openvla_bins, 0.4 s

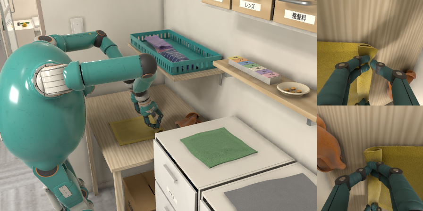R -9 98 1684, 35 75 56, -85 51 -15, 0, tips 0 -5 142, 12 2 143, -12 8 146. L -63 36 1817, 38 78 49, 85 -51 16, 0, tips 0 9 144, 12 -8 145, -12 -8 145. Base. Camera 868, -3 -90 -43

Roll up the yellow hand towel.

128 122 125 148 148 85 0 128 128 128 128 128 128 128 128 128 125 123 124 148 149 85 0 128 128 128 128 128 128 128 128 128 128 128 128
